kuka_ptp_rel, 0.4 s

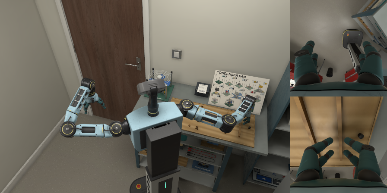R joints 102 139 -97 79 -98 89 -107, 16 -709 77, 1 2 -100, -68 -74 -2, 26, tips 18 -21 131, 19 21 131, -19 21 131, -19 -21 131. L joints 126 80 -91 121 -66 115 -44, 338 321 314, 0 0 -100, 0 -100 0, 112, tips 19 66 131, 19 -66 131, -19 -66 131, -19 66 131. Torso joints 733. Base. Camera -838 340 1457, 69 -23 -69, -35 -94 -4

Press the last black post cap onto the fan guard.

R: PTP_REL {A1 0.86, A2 -5.56, A3 -1.67, A4 -17.11, A5 1.53, A6 -2.52, A7 -8.43}
R: GRIP(25.3)
L: PTP_REL {A1 0.00, A2 0.06, A3 0.00, A4 0.00, A5 -0.02, A6 0.01, A7 -0.05}
